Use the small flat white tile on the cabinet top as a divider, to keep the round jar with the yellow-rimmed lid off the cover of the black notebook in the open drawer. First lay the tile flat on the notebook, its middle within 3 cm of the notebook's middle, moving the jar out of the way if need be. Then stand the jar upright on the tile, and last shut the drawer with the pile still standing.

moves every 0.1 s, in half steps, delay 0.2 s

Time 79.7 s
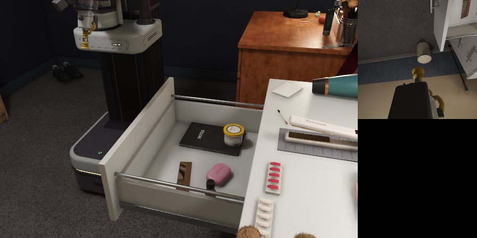C531 R431565470487595470596505474040e433527509

hold
R511502502500502498500
R530506505501506494500
R561512509499510488500
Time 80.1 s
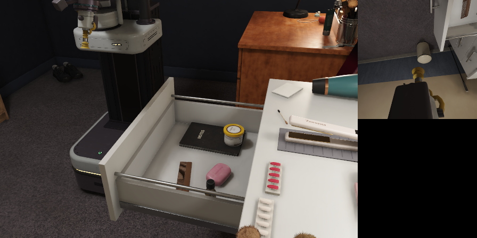C531 R432565470488595470596504474040e433527509

R589518512500514482500
R608522516499518476500
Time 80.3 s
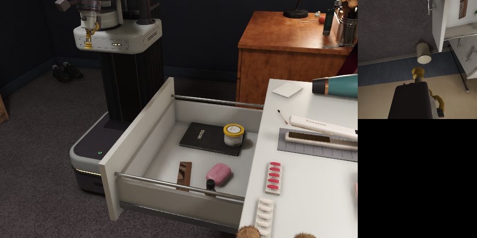C531 R437566471490595470596501471040e436527509

R617524518500520473500
R619524518500520475500
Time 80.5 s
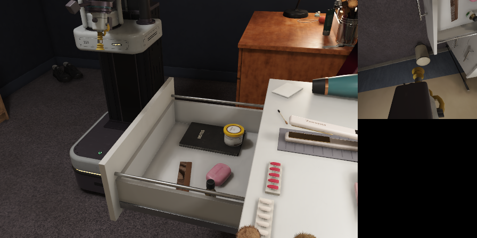C531 R447569473495595470594494465040e443529510

R619526518500520475500
R619526518502520475500
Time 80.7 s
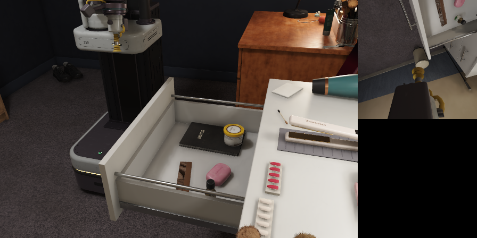C531 R458571474501596470590486459040e450531512

R617524516502520473500
R617524516504520474500
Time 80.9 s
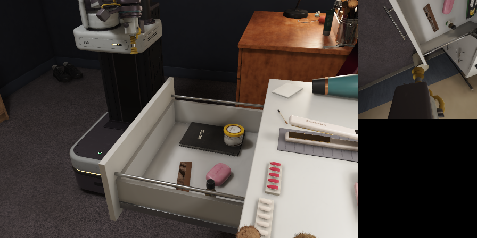C531 R470573476507595471586479453040e457533513

R619524518504520474500
R619524518504520474500
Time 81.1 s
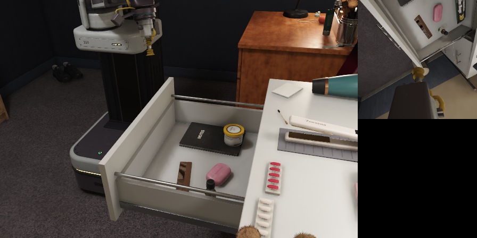C531 R481576478513595471580473447040e464535514

R617524518504520474500
R619524518506520474500
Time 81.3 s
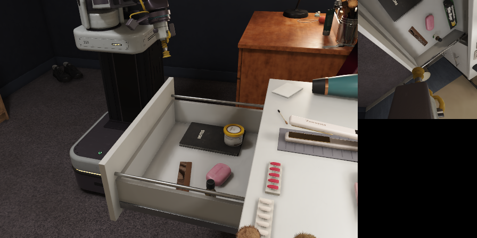C531 R493578480519594471574467441040e472537515

R619524518506520474500
R619524516507520476500
